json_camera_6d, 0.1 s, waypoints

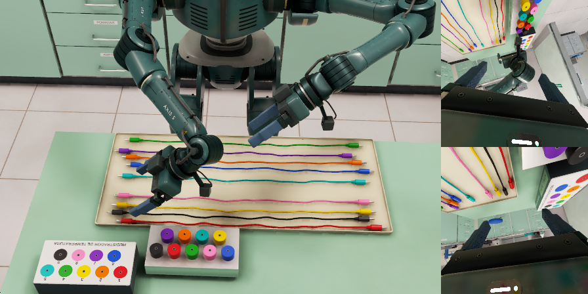R -185 98 1248, -73 44 52, -3 74 -67, 110. L 74 -32 1164, -79 56 24, -6 32 -94, 110. Base. Camera 1114, 0 -68 -74
{"right": {"position": [-0.185, 0.098, 1.248], "rotation": [0.678, 0.508, 0.532, -0.028, 0.740, -0.672], "gripper": 0.110}, "left": {"position": [0.074, -0.032, 1.164], "rotation": [0.610, 0.762, 0.219, -0.063, 0.322, -0.945], "gripper": 0.110}, "base": [0.000, 0.000, 0.000]}

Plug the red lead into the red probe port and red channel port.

{"right": {"position": [-0.185, 0.098, 1.248], "rotation": [0.685, 0.503, 0.526, -0.022, 0.736, -0.676], "gripper": 0.110}, "left": {"position": [0.104, 0.028, 1.096], "rotation": [0.275, 0.611, 0.743, 0.575, 0.515, -0.636], "gripper": 0.110}, "base": [0.000, 0.000, 0.000]}
